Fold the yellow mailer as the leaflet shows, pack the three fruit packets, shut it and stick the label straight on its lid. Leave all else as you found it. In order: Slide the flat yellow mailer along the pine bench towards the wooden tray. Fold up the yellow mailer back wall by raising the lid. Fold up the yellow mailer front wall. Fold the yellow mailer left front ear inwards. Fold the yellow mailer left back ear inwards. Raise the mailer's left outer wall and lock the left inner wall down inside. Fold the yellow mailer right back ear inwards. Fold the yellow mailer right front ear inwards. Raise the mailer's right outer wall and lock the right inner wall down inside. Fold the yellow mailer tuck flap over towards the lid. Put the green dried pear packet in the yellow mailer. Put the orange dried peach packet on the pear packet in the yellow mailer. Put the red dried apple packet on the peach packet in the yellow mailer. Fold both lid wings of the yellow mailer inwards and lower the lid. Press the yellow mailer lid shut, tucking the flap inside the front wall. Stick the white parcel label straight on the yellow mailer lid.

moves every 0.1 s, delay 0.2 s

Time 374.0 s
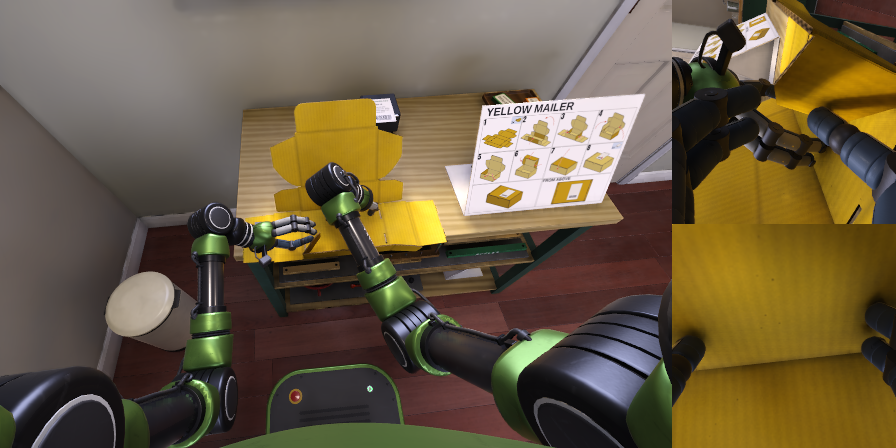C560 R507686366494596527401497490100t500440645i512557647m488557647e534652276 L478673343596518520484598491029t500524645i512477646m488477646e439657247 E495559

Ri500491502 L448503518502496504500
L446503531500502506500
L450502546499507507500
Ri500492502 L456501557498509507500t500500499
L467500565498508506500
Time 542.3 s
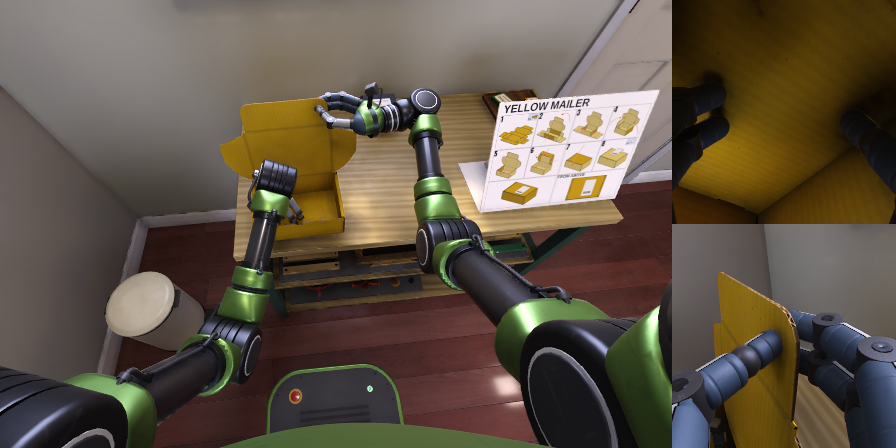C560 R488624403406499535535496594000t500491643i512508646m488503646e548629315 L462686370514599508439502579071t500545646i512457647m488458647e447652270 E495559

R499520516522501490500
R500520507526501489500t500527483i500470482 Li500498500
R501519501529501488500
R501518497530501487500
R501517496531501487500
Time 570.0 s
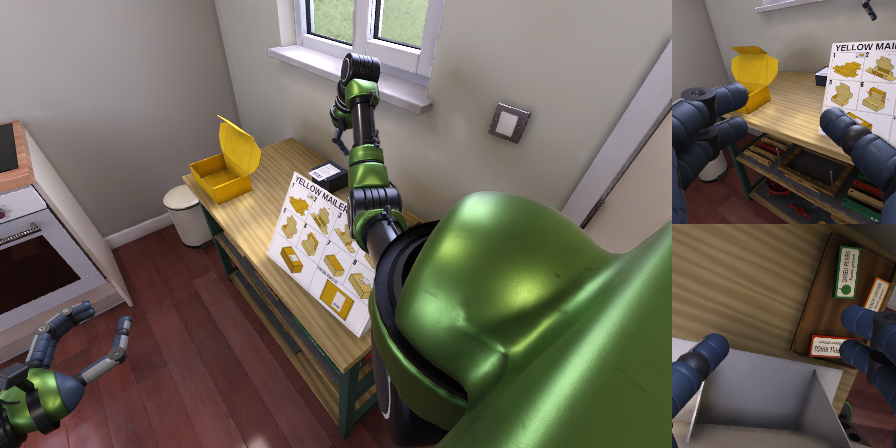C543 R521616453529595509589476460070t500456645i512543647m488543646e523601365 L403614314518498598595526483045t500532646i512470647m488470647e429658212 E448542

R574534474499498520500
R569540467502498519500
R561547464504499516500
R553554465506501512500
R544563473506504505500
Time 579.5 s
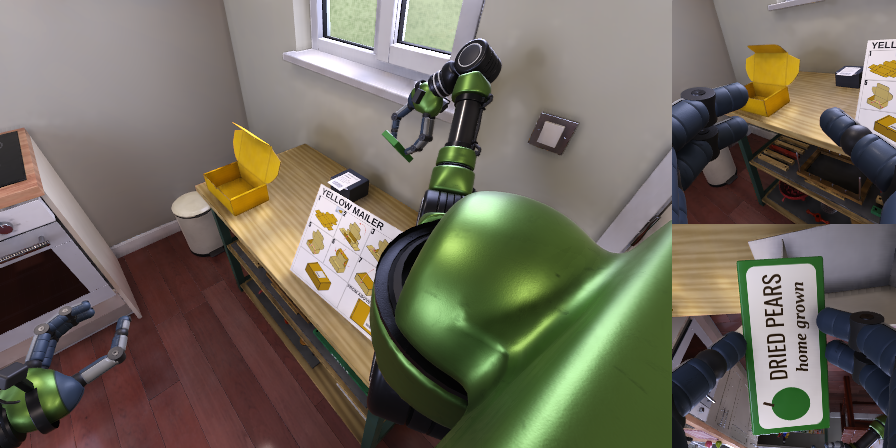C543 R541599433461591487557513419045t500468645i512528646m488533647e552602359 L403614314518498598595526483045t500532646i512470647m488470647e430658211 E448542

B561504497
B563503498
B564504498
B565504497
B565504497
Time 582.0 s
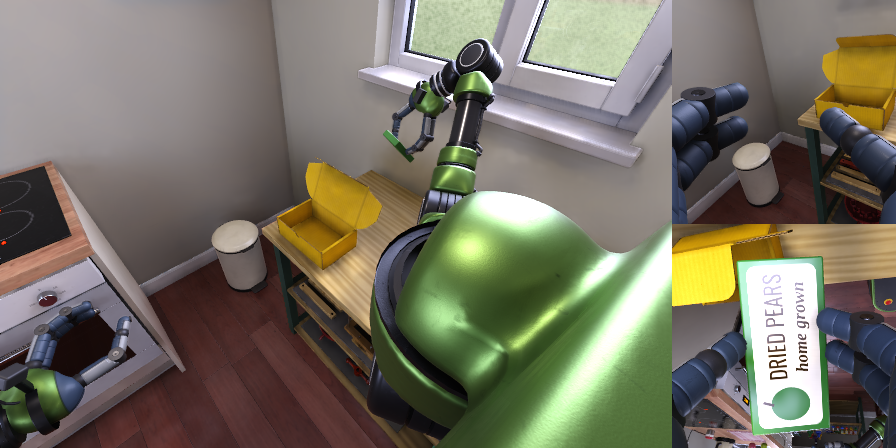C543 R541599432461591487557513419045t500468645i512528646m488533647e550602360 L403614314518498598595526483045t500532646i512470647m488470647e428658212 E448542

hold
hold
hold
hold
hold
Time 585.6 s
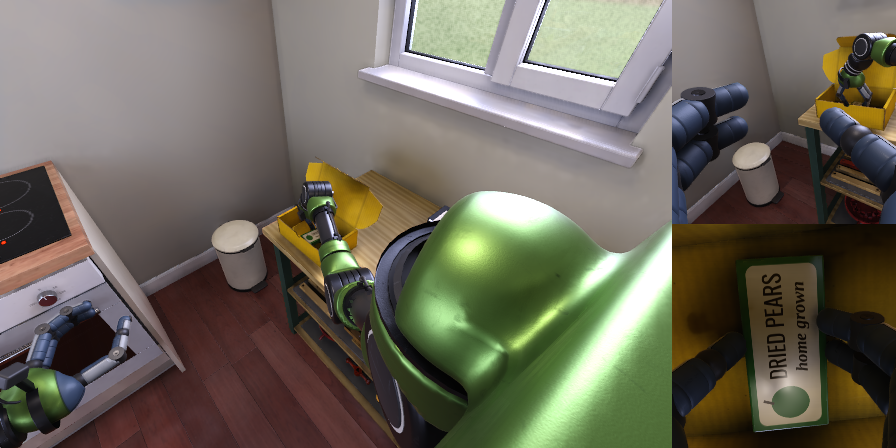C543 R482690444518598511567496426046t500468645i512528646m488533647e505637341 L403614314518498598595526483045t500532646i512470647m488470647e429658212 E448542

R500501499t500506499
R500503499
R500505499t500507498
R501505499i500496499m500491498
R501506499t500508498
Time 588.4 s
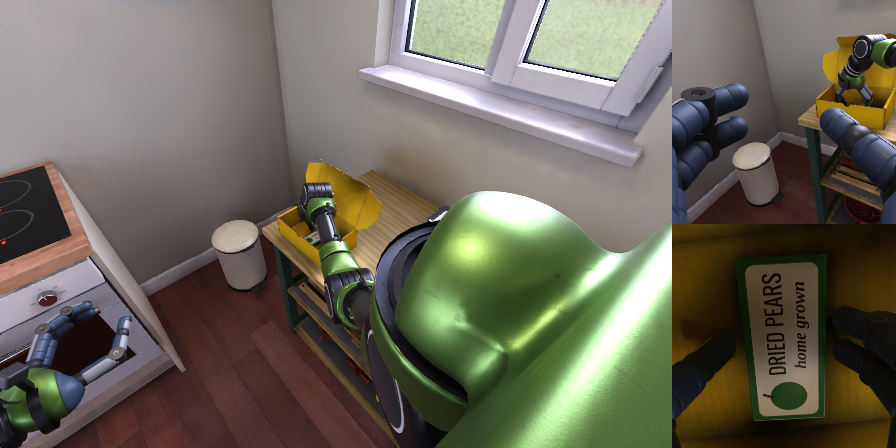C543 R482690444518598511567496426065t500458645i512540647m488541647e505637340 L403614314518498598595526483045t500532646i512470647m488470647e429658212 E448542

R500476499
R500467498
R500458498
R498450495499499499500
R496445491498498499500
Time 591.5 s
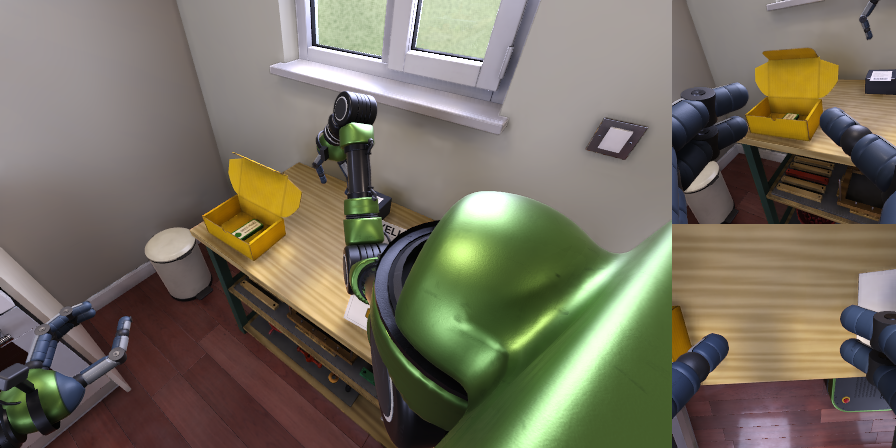C543 R497627427508600504583495444070t500456645i512543646m488543647e514628350 L404614313518498598595526483045t500532646i512470647m488470647e429659211 E448542

B434503439
B439503443
B445503449
B453502456
B463501465
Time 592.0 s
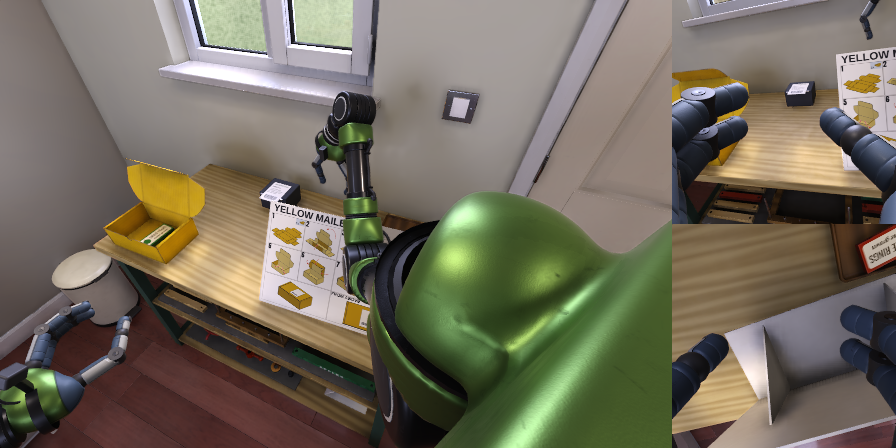C543 R496627427508600504583496444070t500456645i512543646m488543647e512628351 L403614314518498598595526483045t500532646i512470647m488470647e427658212 E448542

B474500475
B485500486
hold
hold
hold
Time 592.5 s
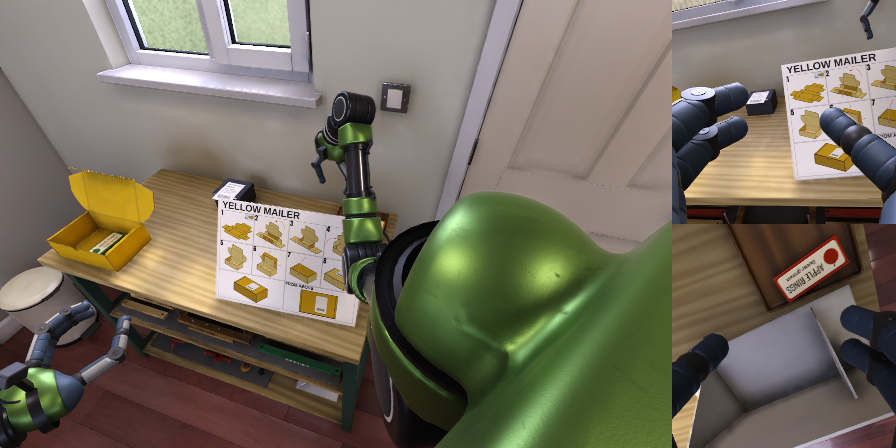C543 R496627428508600504583496444070t500456645i512543646m488543647e512628351 L403614314518498598595526483045t500532646i512470647m488470647e427658213 E448542

hold
hold
hold
hold
hold
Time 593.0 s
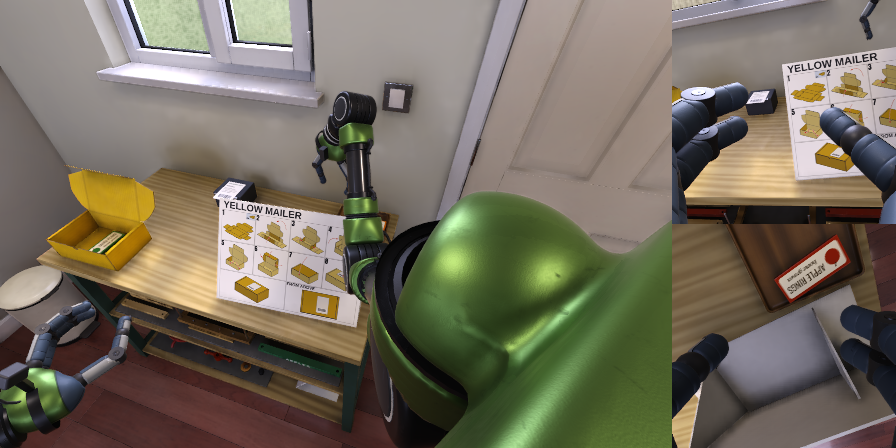C543 R497627427508600504583496444070t500456645i512543646m488543647e514628351 L403614314518498598595526483045t500532646i512470647m488470647e429659212 E448542

hold
hold
hold
hold
R506502503500499500500
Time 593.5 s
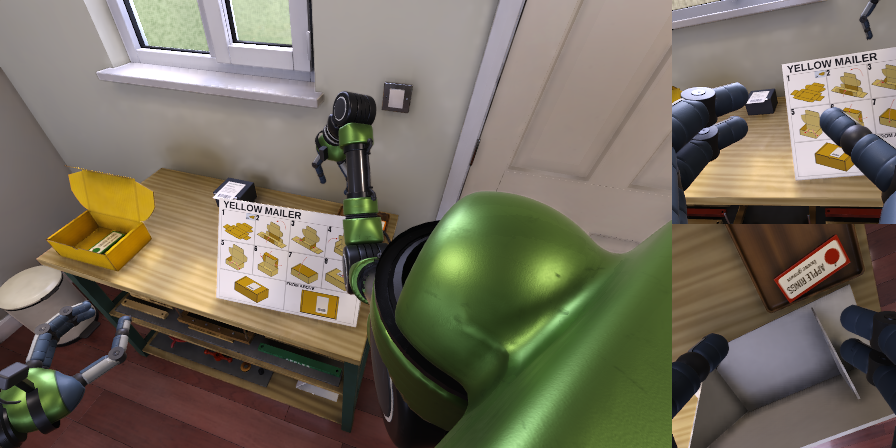C543 R497627427508600504583496444070t500456645i512543646m488543647e514628351 L403614314518498598595526483045t500532646i512470647m488470647e429658212 E448542

R513507509500497500500
R527515518501495500500
R539521526501493500500
R549526531502492501500
R554530533502492501500
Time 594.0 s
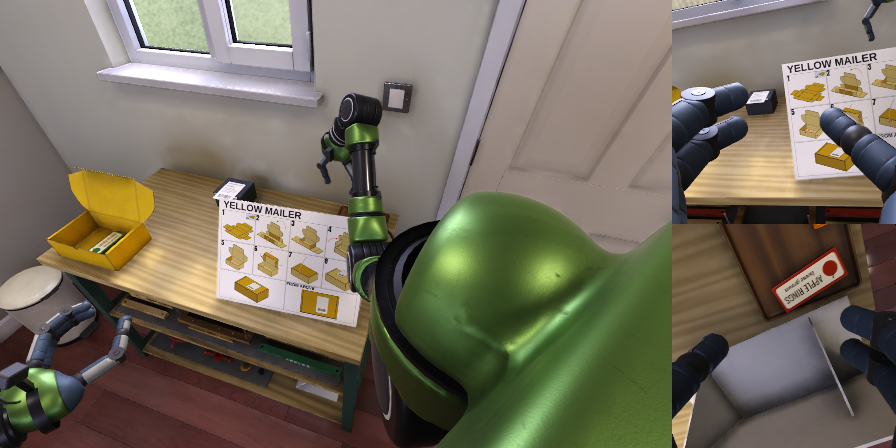C543 R504631432508600505585496448070t500456645i512543646m488543647e518627352 L403614314518498598595526483045t500532646i512470647m488470647e429658212 E448542

R554536532503492502500
R551542530504492502500
R546549527506491502500
R541554524507492501500
R536557521508492500500
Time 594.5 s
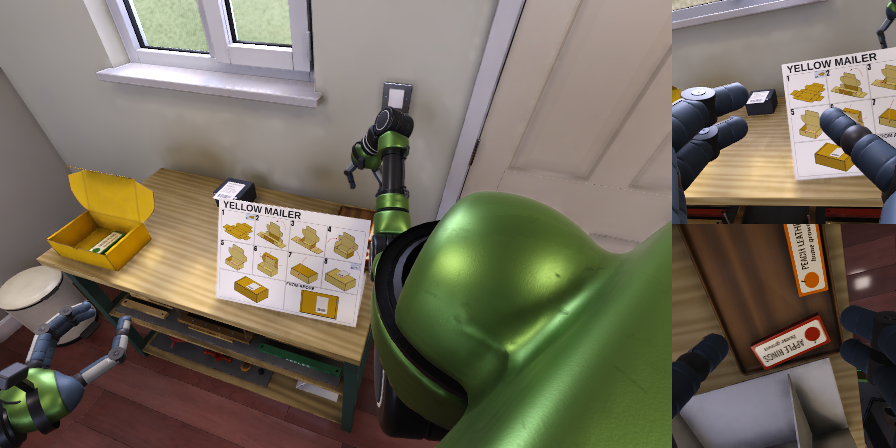C543 R524646445505600509591499458070t500456645i512543646m488543647e529624353 L403614314518498598595526483045t500532646i512470647m488470647e428658212 E448542

R532556518508493498500
R525546514507494498500
R519533510506496498500
R511518505
R506508502
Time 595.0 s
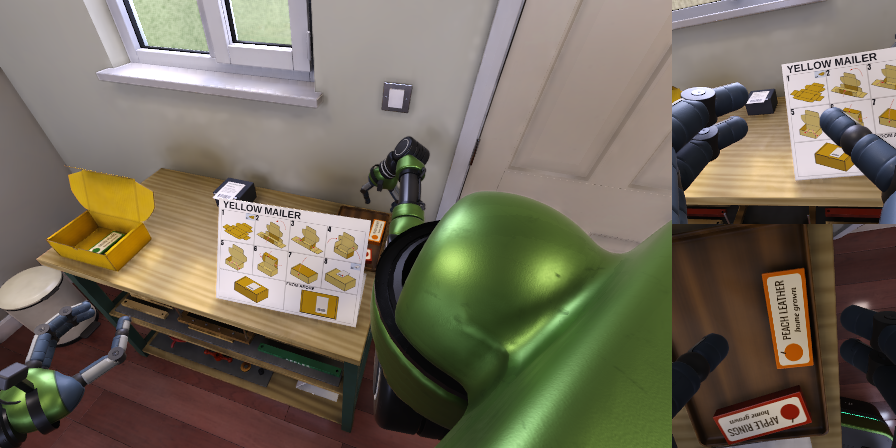C543 R536667453505598518594502467070t500456645i512543646m488543647e535624352 L403614314518498598595526483045t500532646i512470647m488470647e428658212 E448542

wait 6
R500498499
hold
hold
R498507495500499500500t500505501i500496500m500496500
R497517492t500506501i500495500m500495500
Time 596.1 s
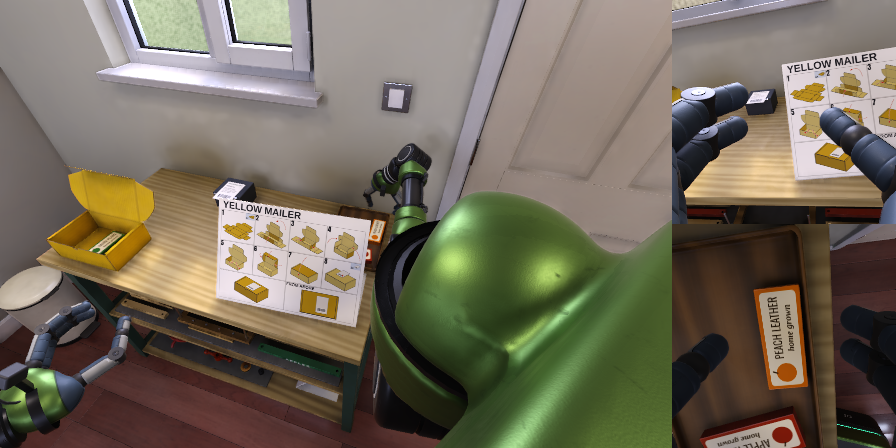C543 R538669454505598520594502467070t500456645i512543646m488543647e535624353 L403614314518498598595526483045t500532646i512470647m488470647e428658212 E448542

R494529488t500505500i500495500m500495500
R494536487501499500500t500504500i500496500m500495500
R494539487t500507499i500495500m500495500
R496536490500499500500t500501500i500498500m500498500
R497528493500499500500
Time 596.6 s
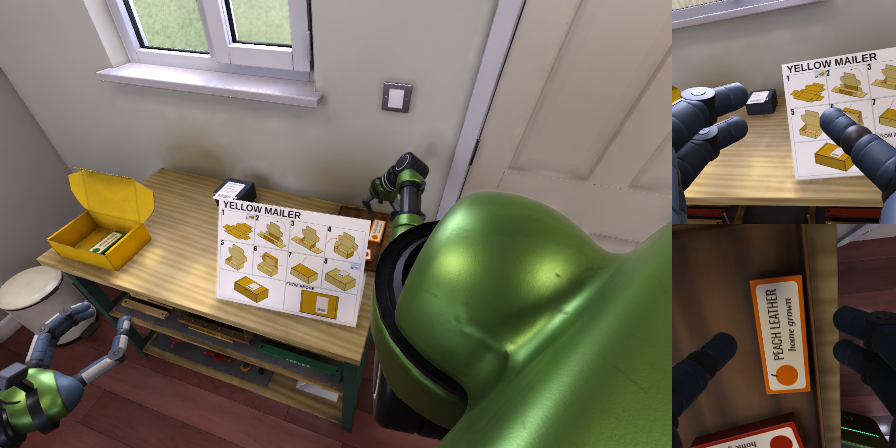C543 R536679451505598520595502468058t500462646i512537646m488537647e534629349 L403614314518498598595526483045t500532646i512470647m488470647e428658212 E448542

R497520496
R493511499t500499500
R489505502
R486501504
R486500504
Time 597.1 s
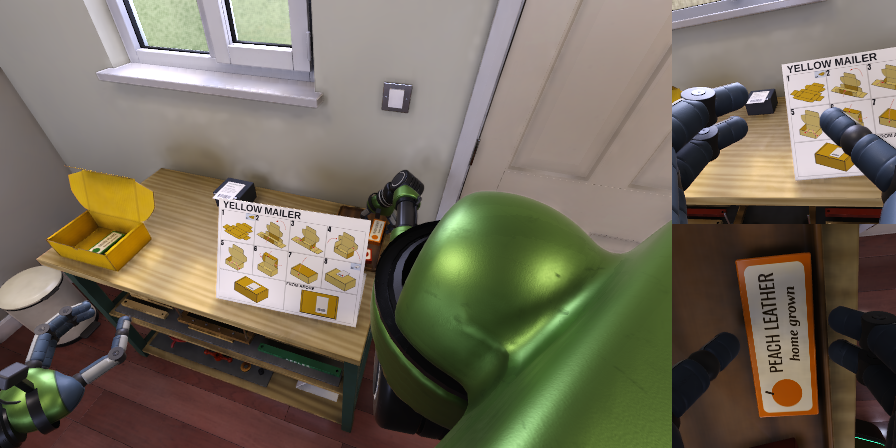C543 R534689450505598520595502469056t500463645i512535647m488536647e533630348 L403614314518498598595526483045t500532646i512470647m488470647e428658212 E448542

R490501502
R496502500m500499500
R500505498m500498500
R501508498
Rm500497500
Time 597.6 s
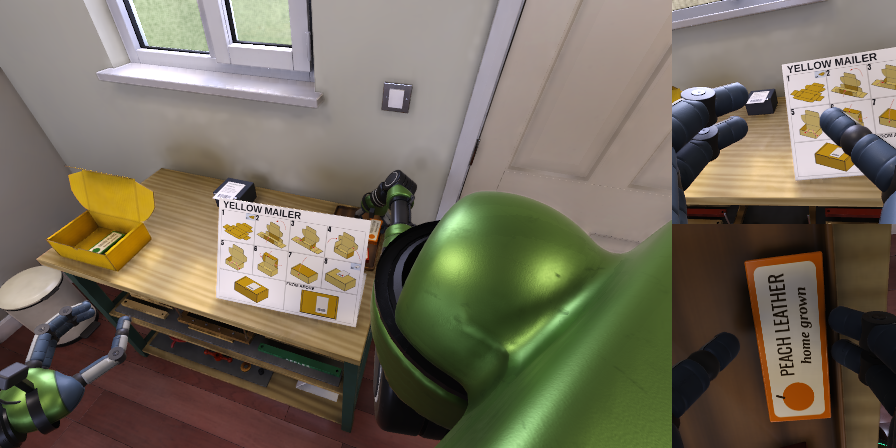C543 R530689451505598520595501469057t500463645i512535647m488538647e532629349 L403614314518498598595526483045t500532646i512470647m488470647e428658212 E448542

R500508498
hold
hold
R499504498
R499500498m500497502
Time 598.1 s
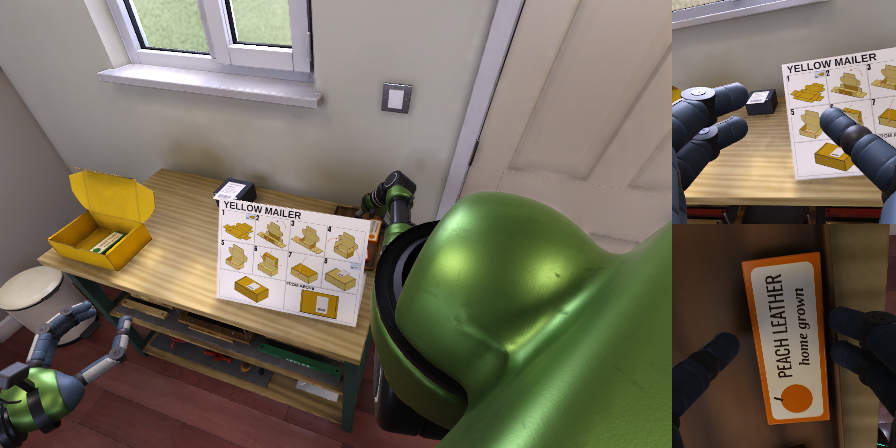C543 R531690452506598520595500469056t500463645i512535647m488537645e532629350 L403614314518498598595526483045t500532646i512470647m488470647e428659213 E448542

R497498498
R495496499
R491496501
R488497502
R487497502m500496500
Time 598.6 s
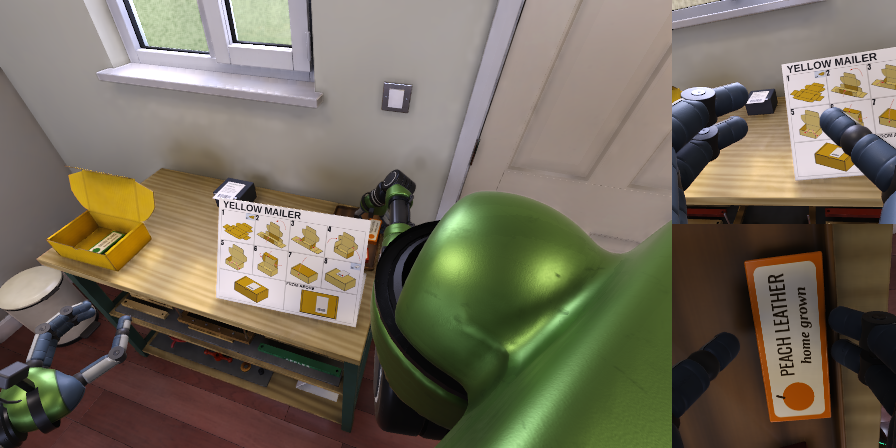C543 R529689451506598520595501469056t500463645i512535647m488536647e531629349 L403614314518498598595526483045t500532646i512470647m488470647e428658212 E448542

R490498502
R495500501m500498500
R499502500
R501505498
R501508498m500500499
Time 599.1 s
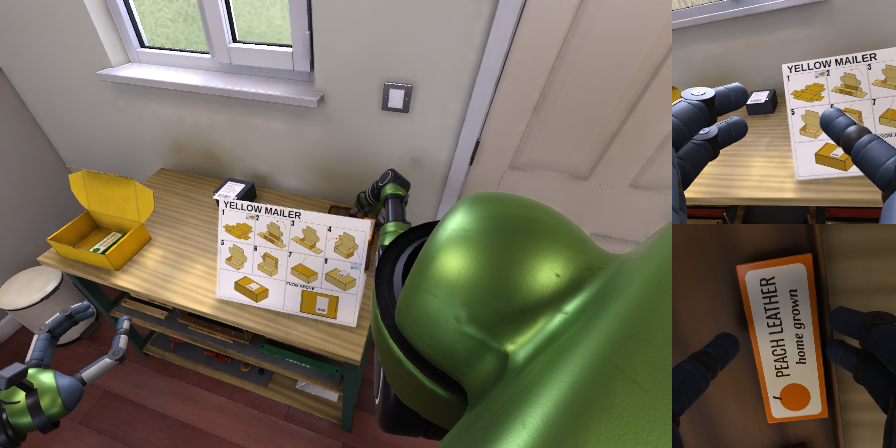C543 R526689453505598520595501469055t500463645i512535647m488534647e530628350 L403614314518498598595526483045t500532646i512470647m488470647e428658212 E448542

R500508498
R500508498m500501500
Rm500502501
hold
Rm500503502
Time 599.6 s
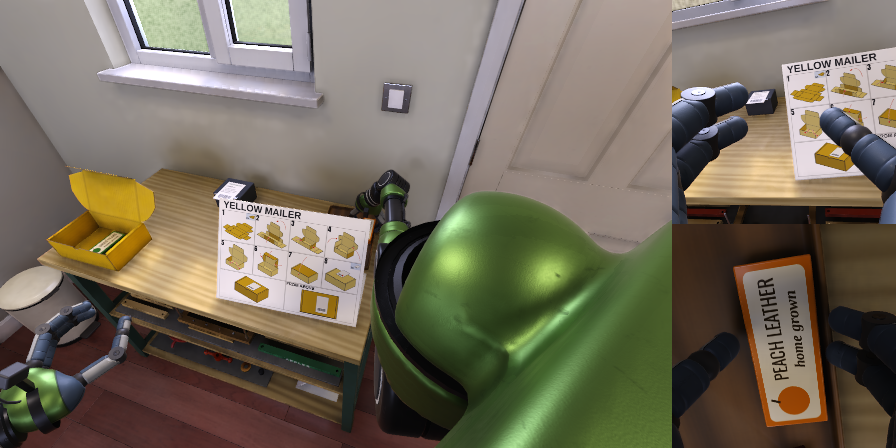C543 R526690453506598520595501469055t500463645i512535647m488534645e530628351 L403614314518498598595526483045t500532646i512470647m488470647e429658213 E448542

hold
R501505498t500492500i500509500m500512502
R501503498t500485500i500516500m500522502
R503502498i500514500m500526501
R506500497m500517500
R508495497m500501499
R509495495m500495500
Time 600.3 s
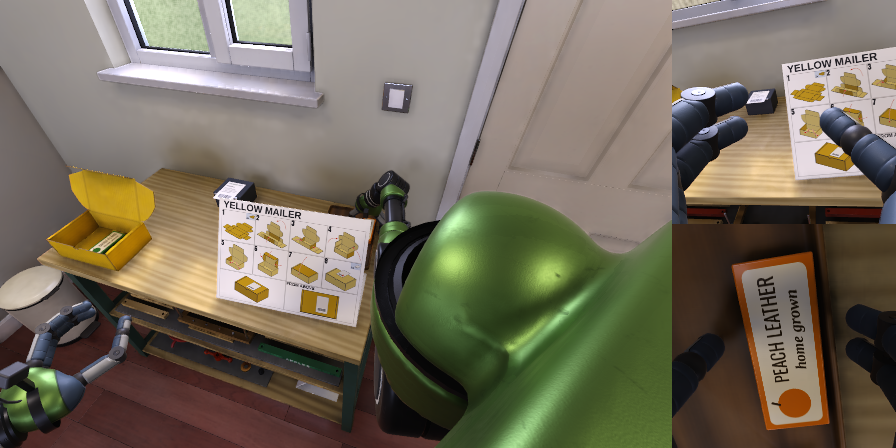C543 R526691453505598520595501469086t500450646i512549647m488555647e530628350 L403614314518498598595526483045t500532646i512470647m488470647e428658212 E448542

R509496495500500499500m500495500
R508499496499500497500m500497500
R505501498497500494500
R502502499495500491500
R500502499494500489500
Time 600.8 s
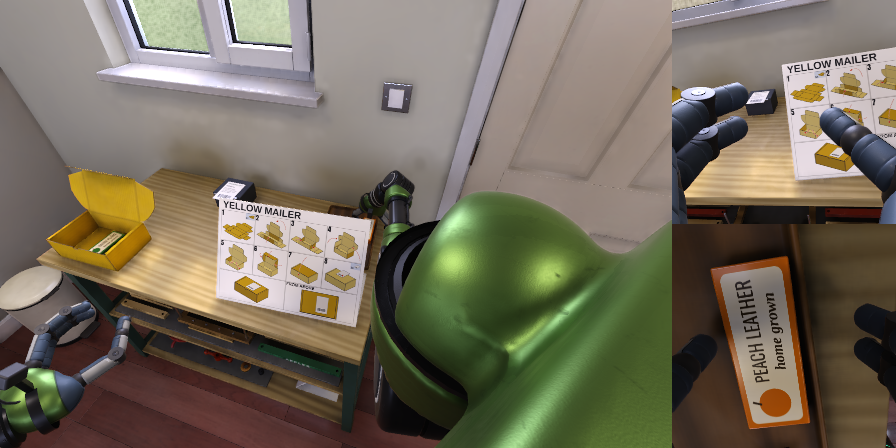C543 R530690452507598520595500469086t500448645i512551647m488552647e531628350 L403614314518498598595526483045t500532646i512470647m488470647e428658212 E448542

R499503499494500489500
R499502499496500491500
hold
hold
hold
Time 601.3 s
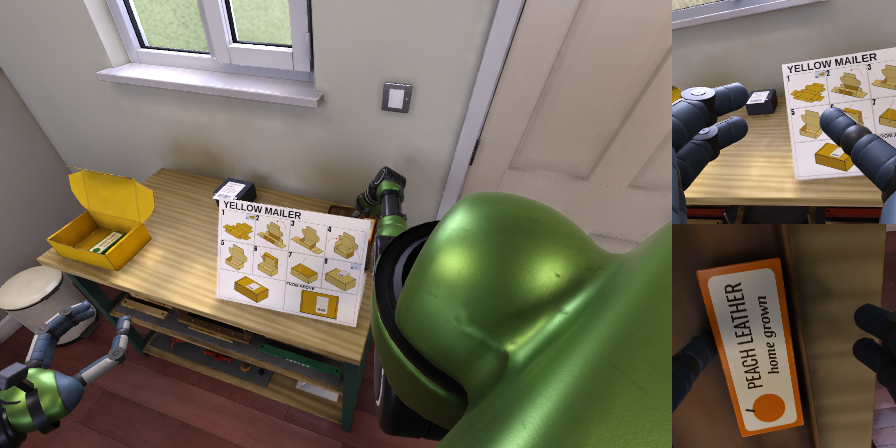C543 R530691452519597513594486470086t500448645i512551647m488552647e528623354 L403614314518498598595526483045t500532646i512470647m488470647e429659213 E448542

hold
hold
R501500497
R502497497t500499501
R505496496
R508495496
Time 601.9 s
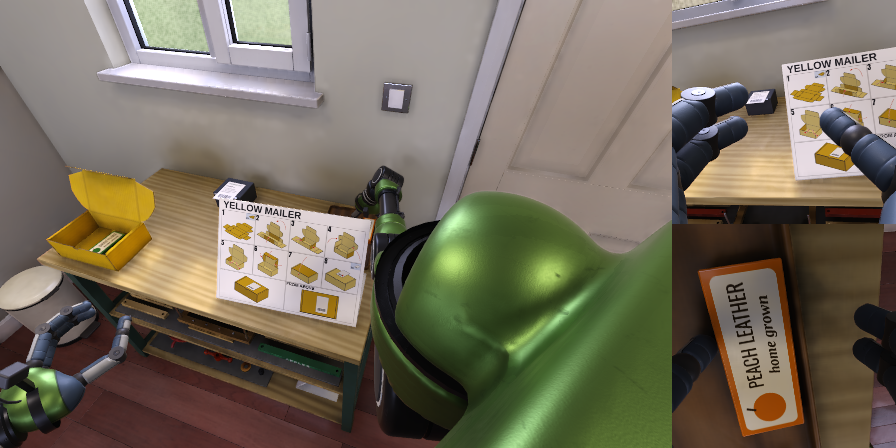C543 R530690452520597513594485470086t500448645i512551647m488552647e528624354 L403614314518498598595526483045t500532646i512470647m488470647e428658213 E448542

R512495495
R514496494
R515498493
R515499493t500501499
R515499494
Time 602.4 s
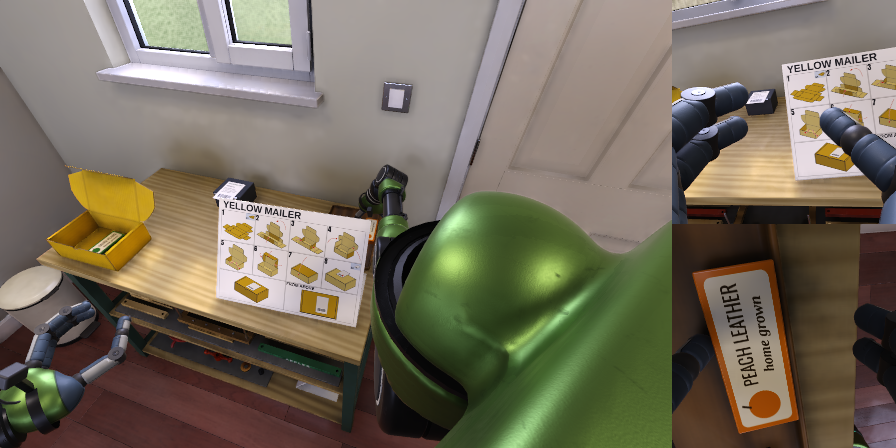C543 R534690450521597512594484470087t500447646i512551647m488552647e530625352 L403614314518498598595526483045t500532646i512470647m488470647e428658212 E448542

R514498494
R508498497t500501500
R499498499
R488499502
R480499505
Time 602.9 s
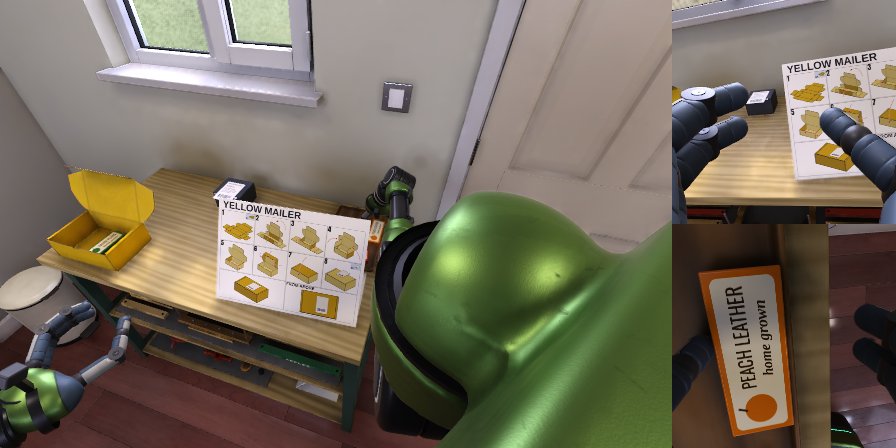C543 R538690449521597512594484470087t500448645i512551647m488552647e531627351 L403614314518498598595526483045t500532646i512470647m488470647e428658212 E448542

R478500506
R481502504
R487504502
R493505500
R497504499t500499500
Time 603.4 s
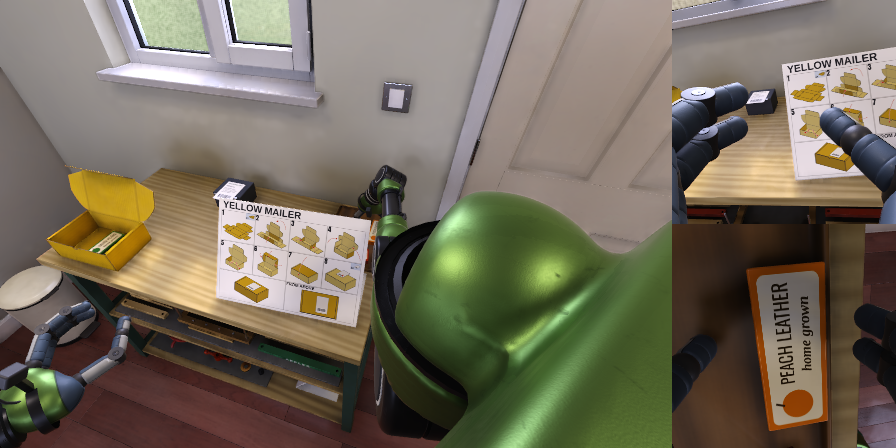C543 R531690451521597512594484470085t500449645i512551647m488552647e528624353 L403614314518498598595526483045t500532646i512470647m488470647e429658212 E448542

hold
Rt500497500
Rt500496500
Rt500495500
Rt500494500
R499503499t500508500i500492500m500492500
R497503499t500512500i500488500m500488500
R495503500t500512500i500488500m500488500
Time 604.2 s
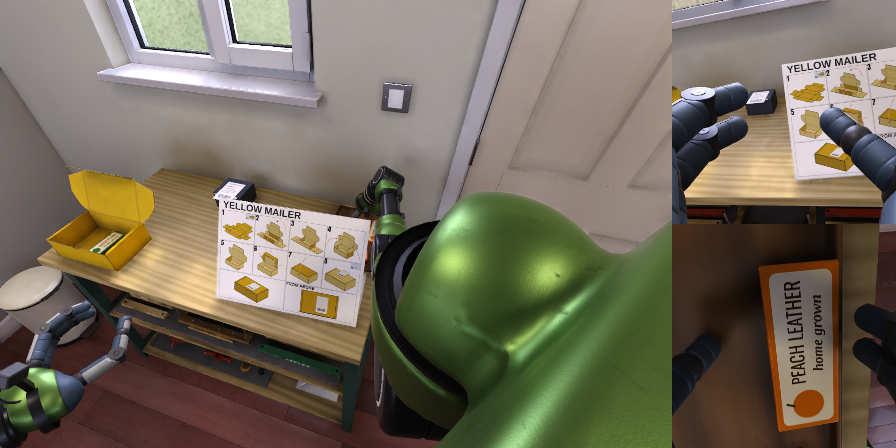C543 R530691452520597513594485470083t500451645i512551647m488551647e528624354 L403614314518498598595526483045t500532646i512470647m488470647e428658213 E448542

R495503500t500505500i500490500m500489500
R495502499t500505500i500495500m500500499
Rt500501500i500499500m500499500
R498502498t500506500i500498500m500495500
Rt500510499i500493499m500490500
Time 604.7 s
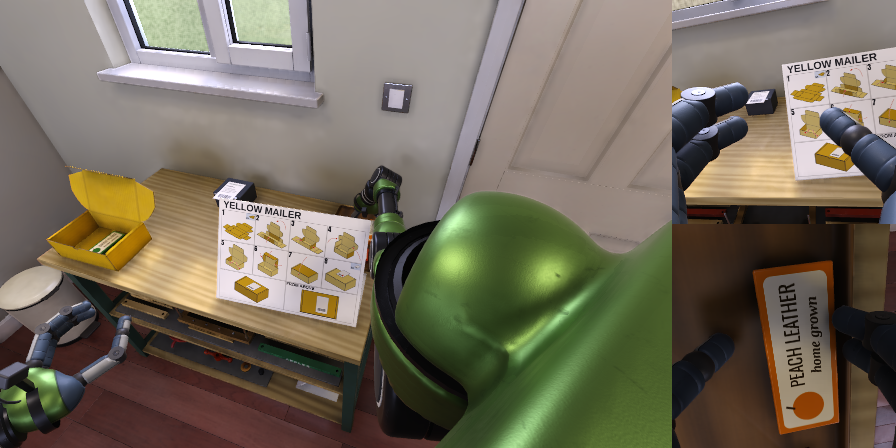C543 R528691453520597513594485470064t500461645i512537647m488546647e527623355 L403614314518498598595526483045t500532646i512470647m488470647e428658213 E448542

Rt500513498i500491498m500487499
Ri500492499
Rt500509498i500492499m500488499
R500499498t500502500i500497500m500492500
R501497497t500494502i500503501m500497501
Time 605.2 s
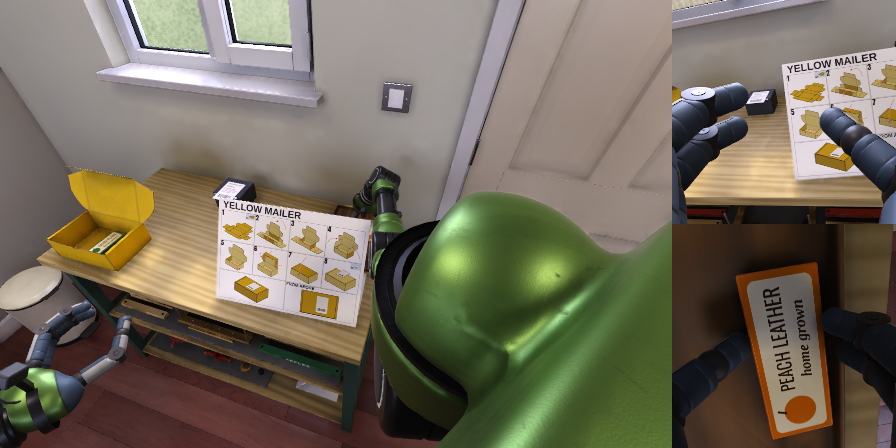C543 R528691452521597512594484470046t500472643i512531645m488539646e527623354 L403614314518498598595526483045t500532646i512470647m488470647e428658212 E448542

R502497497500499501500t500488502i500507501m500501500
R502496496500499502500t500488502i500508501m500502500
R501498496501499504500t500493500
R500500495502499507500t500497500
R499502495503498508500i500501500
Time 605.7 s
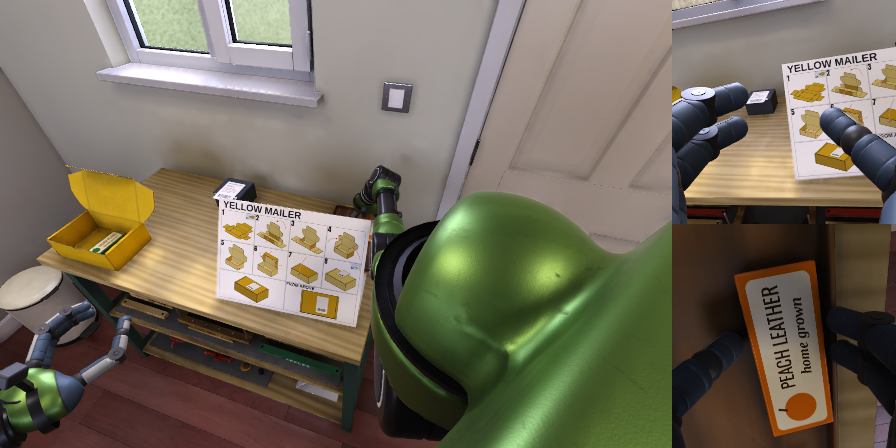C543 R529691452520597512594484471058t500462646i512537647m488537646e528624353 L403614314518498598595526483045t500532646i512470647m488470647e429658212 E448542

R499502495503498508500
R499503496
hold
Rm500498501
R499502498
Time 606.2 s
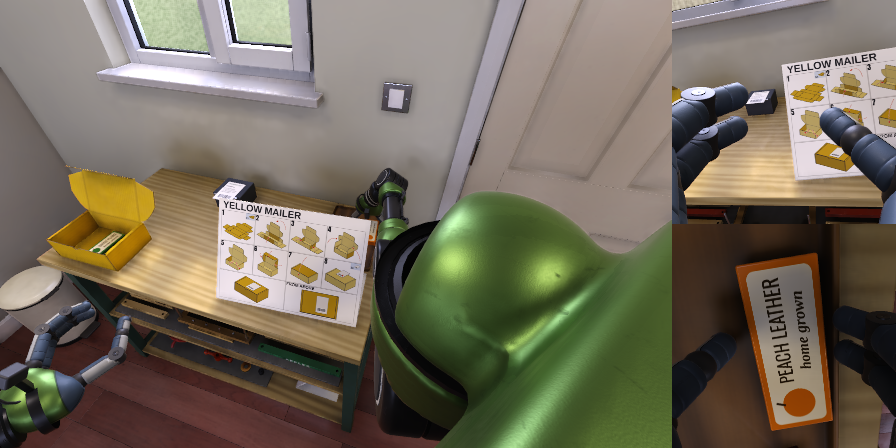C543 R528691451511598516596494472061t500461645i512538647m488540646e529626352 L403614314518498598595526483045t500532646i512470647m488470647e428659213 E448542

R499502498500500501500m500495501
hold
R500500498499501500500t500491500i500511500m500504500
R501496499499502498500t500482500i500522500m500514500
R504494498499502497500t500479500i500529498m500522499
R510492497499502497500i500515499m500516499
